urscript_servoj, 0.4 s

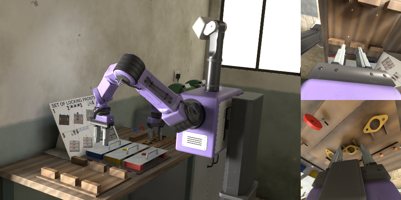R joints 87 68 78 96 -66 -89 83, 505 -375 20, 0 0 -100, -47 -88 -1, 57. L joints 149 41 26 116 -36 -72 -30, 450 240 158, 0 0 -100, 100 -5 0, 36. Torso joints 742. Base. Camera -502 1572 667, 47 -86 -19, -87 -48 6
servoj([1.5109, 1.1842, 1.3661, 1.6702, -1.1599, -1.5591, 1.4468]) # right
rq_move(99) # right
servoj([2.6053, 0.7091, 0.4587, 2.0317, -0.6297, -1.2587, -0.5288]) # left
rq_move(158) # left
set_torso([0.742])
set_base([0.000, 0.000, 0.0000])

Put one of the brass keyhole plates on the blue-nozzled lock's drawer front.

servoj([1.5364, 1.1819, 1.3680, 1.6842, -1.1381, -1.5911, 1.4675]) # right
rq_move(129) # right
servoj([2.6059, 0.7100, 0.4582, 2.0323, -0.6301, -1.2586, -0.5290]) # left
set_base([0.000, 0.000, -0.0004])
